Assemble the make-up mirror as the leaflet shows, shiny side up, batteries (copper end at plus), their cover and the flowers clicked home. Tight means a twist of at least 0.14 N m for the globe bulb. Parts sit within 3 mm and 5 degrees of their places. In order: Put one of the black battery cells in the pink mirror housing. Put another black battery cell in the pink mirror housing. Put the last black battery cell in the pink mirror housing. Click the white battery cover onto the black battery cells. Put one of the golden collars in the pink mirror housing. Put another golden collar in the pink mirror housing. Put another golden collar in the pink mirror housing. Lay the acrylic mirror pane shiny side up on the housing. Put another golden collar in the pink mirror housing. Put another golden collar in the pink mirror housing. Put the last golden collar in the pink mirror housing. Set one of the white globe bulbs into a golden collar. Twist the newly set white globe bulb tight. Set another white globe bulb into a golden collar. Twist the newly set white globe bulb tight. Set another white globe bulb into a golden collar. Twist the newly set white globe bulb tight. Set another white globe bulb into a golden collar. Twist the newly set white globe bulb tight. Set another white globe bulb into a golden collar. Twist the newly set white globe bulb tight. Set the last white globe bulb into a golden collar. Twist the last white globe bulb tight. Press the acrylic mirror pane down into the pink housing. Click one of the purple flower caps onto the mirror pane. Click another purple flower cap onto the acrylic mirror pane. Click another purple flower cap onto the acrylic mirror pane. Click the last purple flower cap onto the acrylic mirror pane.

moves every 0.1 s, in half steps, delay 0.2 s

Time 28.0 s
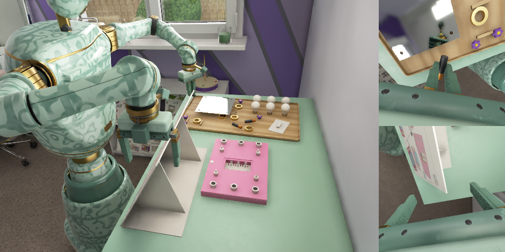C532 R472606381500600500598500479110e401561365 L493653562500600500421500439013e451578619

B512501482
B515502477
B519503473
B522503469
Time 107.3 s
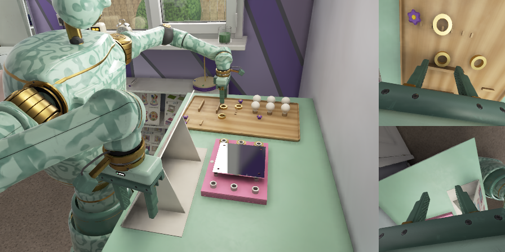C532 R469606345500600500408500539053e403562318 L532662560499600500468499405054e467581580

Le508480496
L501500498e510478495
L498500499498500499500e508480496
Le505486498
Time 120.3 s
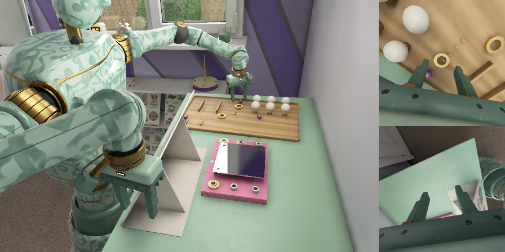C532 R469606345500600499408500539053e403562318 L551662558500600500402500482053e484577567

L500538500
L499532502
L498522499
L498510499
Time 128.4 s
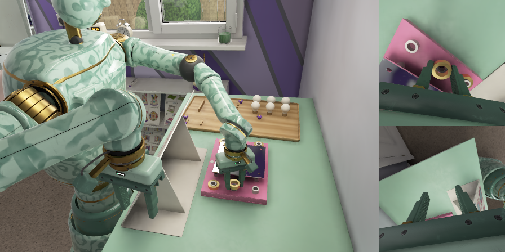C532 R469606345500600499408500539053e403562318 L525664415500600500402500483035e498585478

L497502501
L497506501
L499508502
L500512500
L500500500
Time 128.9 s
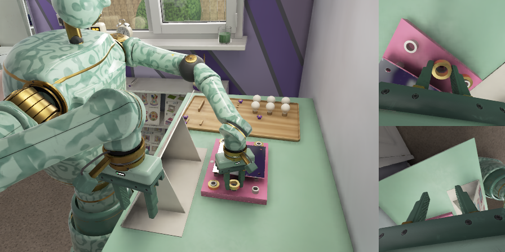C532 R469606345500600499408500539053e403562318 L525665415500600500402500483035e498585478

hold
hold
hold
hold
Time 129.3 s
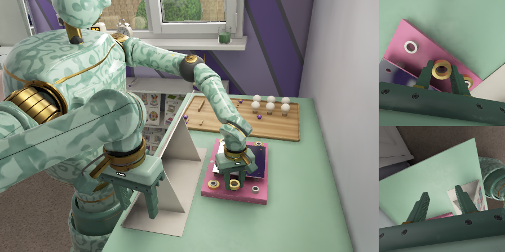C532 R469606345499600500408500539053e403562318 L525665415500600500402500483035e498585478

hold
hold
L499498502
hold
L499498502
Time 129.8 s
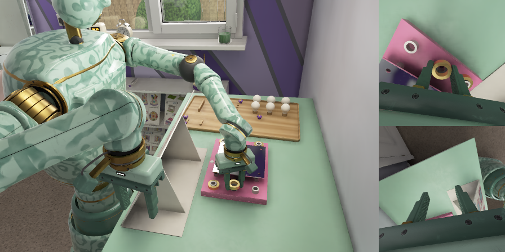C532 R469606345500600499408500539053e403562318 L525665415500600500402500483035e498585478

hold
L499504502
L500508500
L500510500
L498510499
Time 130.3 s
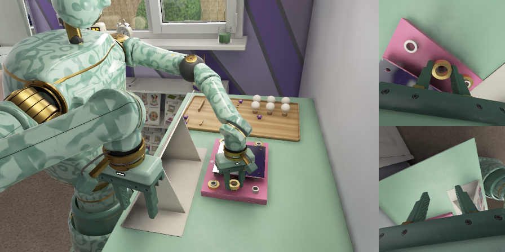C532 R469606345500600499408500539053e403562318 L525665416500600500402500483035e498585478

L499508502
L499506502
L500504500
hold
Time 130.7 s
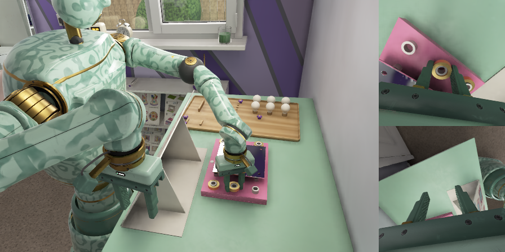C532 R469606345500600499408500539053e403562318 L525667415500600500402500483035e497587478

hold
hold
L500500500499500502513
L499496502
L499478502
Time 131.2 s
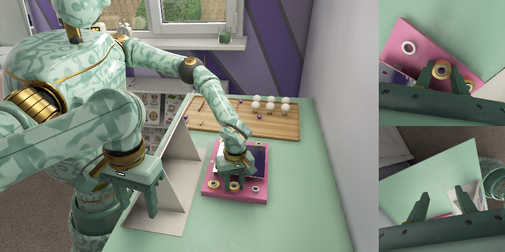C532 R469606345500600499408500539053e403562318 L525667415501600501402501482035e497587477

L498456506498500499500
L499442527
L500442553500500500505
L501458581
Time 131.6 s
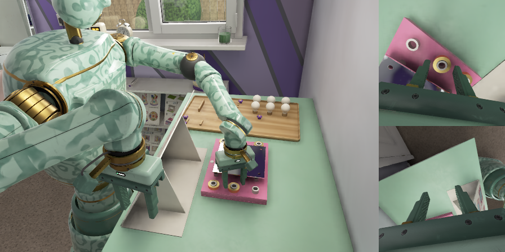C532 R469606345500600500408500539053e403562318 L525663416500600500402500482048e498584479

L501474600
L500488608
L501496611
L501500611
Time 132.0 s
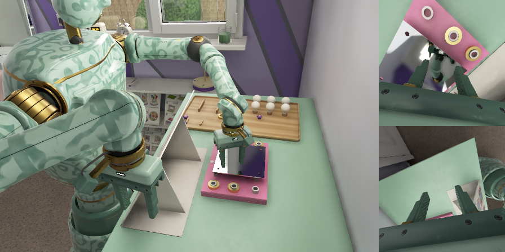C532 R469606345500600500408500539053e403562318 L526654431500600500402500482053e505574497

L501500611
L501500611
L501500613
L501500611500500500500
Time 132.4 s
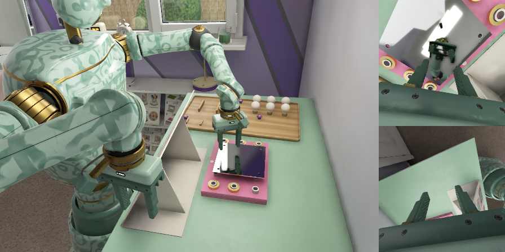C532 R469606345500600500408500539053e402562318 L526654457500600500402500482053e506571519

L501500611
L501500611
L501500611
L502500609503500499500
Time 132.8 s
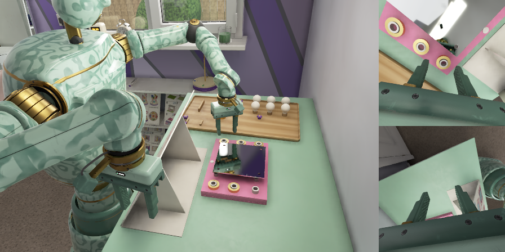C532 R469606345500600500408500539053e402562318 L526654477500600499402500482053e501569540

L501500611
L502500609
L500502608
L502502609
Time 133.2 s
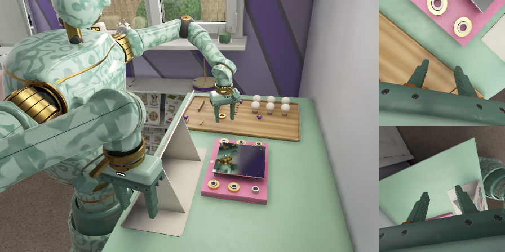C532 R469606345500600500408500539053e402562318 L527654503500600500402500482053e492569557

L502506609
L501514604
L501524594
L500532568
